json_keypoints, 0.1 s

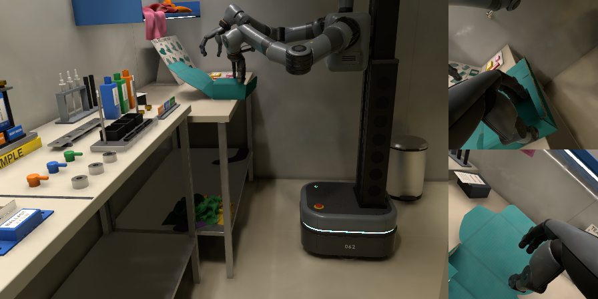R 679 -45 1001, 8 4 -100, 99 8 8, 52, tips 17 13 124, 27 81 125, 6 81 125, -16 81 121. L 518 102 900, 1 -10 -100, -1 100 -10, 57, tips 17 -10 123, 27 -82 124, 6 -84 125, -16 -84 121. Base. Camera 285 1884 1187, 17 -93 -33, -99 -16 -5
{"right": {"points": [669.4, -50.2, 1120.1, 643.3, -48.5, 997.7, 714.4, -42.5, 1003.5], "thumb": [16.9, 12.7, 123.6], "index": [26.6, 80.6, 124.8], "middle": [5.6, 81.1, 124.6], "ring": [-15.6, 81.0, 120.8]}, "left": {"points": [517.1, 113.9, 1019.7, 518.0, 140.3, 896.6, 518.9, 64.0, 904.1], "thumb": [17.0, -10.0, 123.3], "index": [26.8, -82.0, 124.4], "middle": [5.6, -84.2, 124.8], "ring": [-15.9, -83.7, 120.9]}, "base": [0.0, 0.0, 0.000]}

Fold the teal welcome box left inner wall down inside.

{"right": {"points": [730.1, -55.4, 1115.5, 712.8, -52.9, 991.5, 783.4, -46.4, 1002.5], "thumb": [16.8, 12.1, 123.3], "index": [26.5, 80.6, 124.9], "middle": [5.6, 81.3, 124.6], "ring": [-15.7, 80.6, 120.9]}, "left": {"points": [517.5, 113.7, 1018.7, 518.3, 140.4, 895.6, 519.3, 64.1, 902.9], "thumb": [17.2, -10.0, 123.3], "index": [26.7, -82.7, 124.4], "middle": [5.6, -83.9, 124.9], "ring": [-15.9, -83.6, 120.8]}}
